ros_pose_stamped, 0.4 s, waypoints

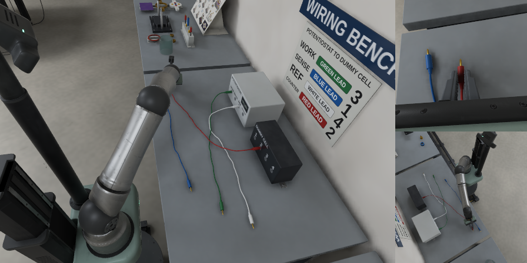R 354 675 27, 6 67 -74, 100 -8 0, 11. Base. Camera 222 -343 796, 19 64 -74, 97 -22 7
pose: {position: {x: 0.3536, y: 0.6746, z: 0.0275}, orientation: {x: -0.686, y: -0.633, z: -0.266, w: 0.243}}
gripper: {position: 0.0106}
base: {forward: 0.0000, left: 0.0000, turn_left: 0.000}

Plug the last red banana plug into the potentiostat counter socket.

pose: {position: {x: 0.4195, y: 0.5686, z: 0.0780}, orientation: {x: -0.817, y: -0.451, z: -0.314, w: 0.173}}
gripper: {position: 0.0000}
base: {forward: 0.0000, left: -0.0002, turn_left: 0.000}
